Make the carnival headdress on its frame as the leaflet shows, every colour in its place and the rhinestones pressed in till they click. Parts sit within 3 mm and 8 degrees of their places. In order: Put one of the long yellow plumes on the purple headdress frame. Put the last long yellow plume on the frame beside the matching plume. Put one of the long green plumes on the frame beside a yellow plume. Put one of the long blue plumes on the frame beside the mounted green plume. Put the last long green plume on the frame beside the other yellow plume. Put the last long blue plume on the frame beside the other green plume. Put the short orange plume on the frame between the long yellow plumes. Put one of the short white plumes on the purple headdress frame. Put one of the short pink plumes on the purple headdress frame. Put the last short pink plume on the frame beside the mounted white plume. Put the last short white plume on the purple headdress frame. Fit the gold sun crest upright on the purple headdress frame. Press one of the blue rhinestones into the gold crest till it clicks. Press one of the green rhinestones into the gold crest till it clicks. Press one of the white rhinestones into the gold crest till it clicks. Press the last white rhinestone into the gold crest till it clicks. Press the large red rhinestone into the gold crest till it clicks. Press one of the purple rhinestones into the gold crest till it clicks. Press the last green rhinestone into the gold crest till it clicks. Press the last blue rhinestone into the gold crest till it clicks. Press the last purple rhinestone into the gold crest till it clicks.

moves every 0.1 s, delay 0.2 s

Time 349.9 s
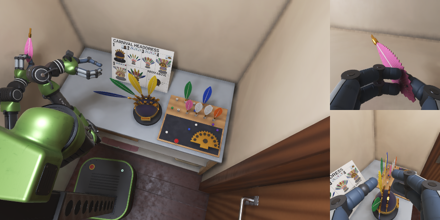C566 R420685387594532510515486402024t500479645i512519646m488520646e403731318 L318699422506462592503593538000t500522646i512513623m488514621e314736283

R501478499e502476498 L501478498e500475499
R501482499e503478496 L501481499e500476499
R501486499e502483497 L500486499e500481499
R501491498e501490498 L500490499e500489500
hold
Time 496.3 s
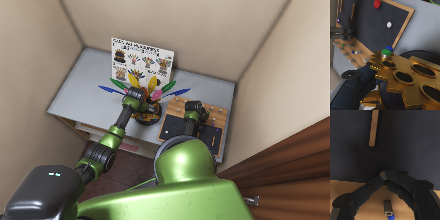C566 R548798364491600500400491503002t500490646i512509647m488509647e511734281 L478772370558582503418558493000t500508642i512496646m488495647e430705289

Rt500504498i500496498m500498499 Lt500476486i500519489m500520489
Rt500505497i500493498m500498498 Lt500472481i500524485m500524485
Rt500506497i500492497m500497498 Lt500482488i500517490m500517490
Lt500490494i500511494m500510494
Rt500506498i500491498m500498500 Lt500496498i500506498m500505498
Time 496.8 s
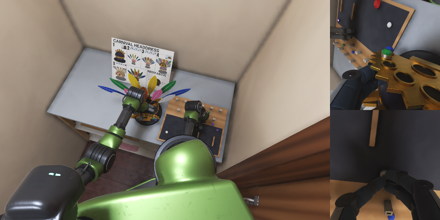C566 R548798364491600500400491503000t500493645i512509647m488505645e511734281 L478772370558582503419558493000t500499638i512501643m488502643e430705289

Rt500506497i500491497m500497499 Lt500501501i500501500m500501500
Rt500507497i500490496m500497499 Lt500507503i500496502m500496502
Lt500509504i500494503m500494503
Rt500509496i500489496m500496499 Lt500508503
R499499499 L497497501
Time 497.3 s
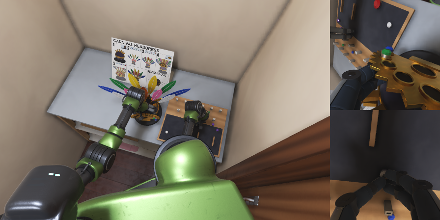C566 R548798364491600500400491503000t500493645i512509648m488503645e511734281 L478772370558582503419558493000t500503640i512499645m488499645e430705289

R499497499 L494494503t500503501i500499500m500499500
R499495499 L488491503t500488495i500510495m500510495
R500491499 L483489501t500476486i500520488m500520488
R501483499499500500500 L480488499t500472482i500524485m500524485
R501477498 L480487498t500481488i500517490m500517490
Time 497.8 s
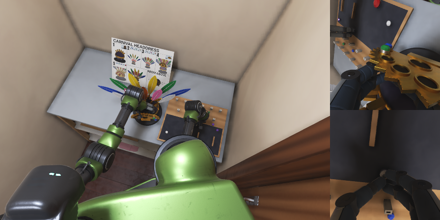C566 R548797364491600500400491503000t500493645i512509648m488502645e511734281 L475770371558582503419558493000t500503640i512500644m488500644e428705289

R491478499503501498500 L483489498t500490494i500510494m500510494
R477485498508502495500 L487492498t500496498i500505498m500505498
R456488497518503491500 L492495498t500501501i500501500m500501500
R440486495527502487500 Lt500506503i500496502m500496502
R434481491534500485500 Lt500509504i500494503m500494503
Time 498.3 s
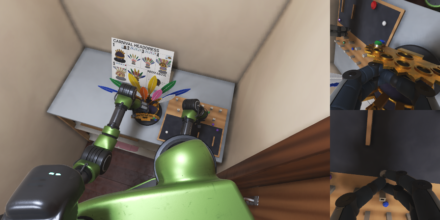C566 R541789364497600509400497505000t500493645i512509648m488502645e508735274 L468766371557582503418558493000t500501639i512500644m488500644e425708287

R436477487537497486500 Lt500508503
R443475485538495489500 L500499499
R448475484538493492500 Lt500503501i500499500m500499500
R452476484537492494500 Lt500488495i500510495m500510495
R454478483536491496500 Lt500476486i500520488m500520488
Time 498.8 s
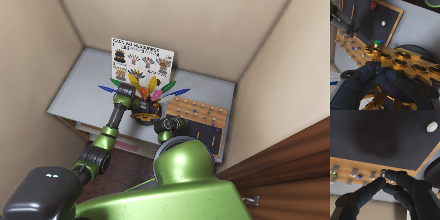C566 R515780360514580559401515505000t500493645i512509648m488502645e513732245 L468765371558582503419558493000t500509642i512495647m488495647e425707288

R454480484535491498500 Lt500472482i500524485m500524485
R453482484535491500500 Lt500481488i500517490m500517490
R449484485535491501500 Lt500490494i500511494m500511494
R445485486534490501500 Lt500496498i500505498m500505498
R442487487532490501500 Lt500501501i500501500m500501500
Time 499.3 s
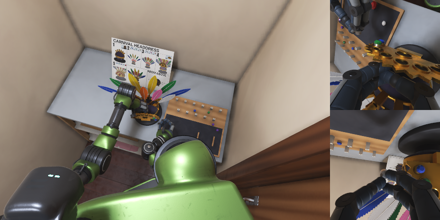C566 R494770354507538592402517501000t500493645i512509648m488502645e530729243 L468765371558582503418558493000t500500638i512502643m488502643e425707288

R444489490528491501500 Lt500506503i500496502m500496502
R452493493521493501500 Lt500508504i500494503m500494503
R463496497514495500500 Lt500508503
R480497506
R493498513
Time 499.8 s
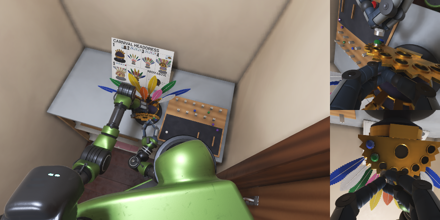C566 R471765351496500600402517496000t500493645i512509648m488502645e525733257 L468766371558582503418558493000t500506641i512497646m488497646e425707288

R501499512 Lt500489495i500510495m500509495
Lt500476486i500520488m500520488
Lt500472481i500524484m500524484
Lt500482488i500516490m500517490
Lt500490495i500510495m500510495
